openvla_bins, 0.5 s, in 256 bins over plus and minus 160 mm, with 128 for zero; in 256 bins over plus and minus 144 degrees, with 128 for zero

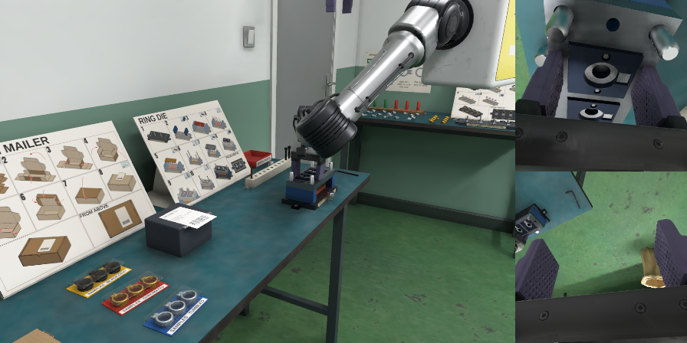R 318 -633 1571, 0 95 31, 73 -21 65, 94. L 154 7 1236, 0 95 31, -86 -16 48, 67. Base. Camera 1271, 0 -95 -31

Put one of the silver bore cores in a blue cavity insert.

128 128 128 128 128 128 255 140 113 122 128 142 133 97 128 128 128
